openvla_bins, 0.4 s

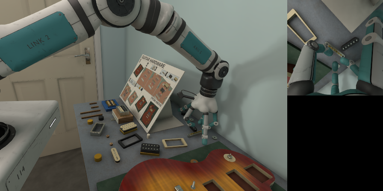R 226 129 700, -11 89 44, 97 0 24, 28, tips 0 -22 133, 111 -36 131, 13 18 133, -13 18 133, -111 -36 131. Camera 428, 4 -92 -39

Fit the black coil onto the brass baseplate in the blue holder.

129 124 144 126 126 127 45 128 128 128 128 128 128 128 128 128 128 128 128 128 128 128
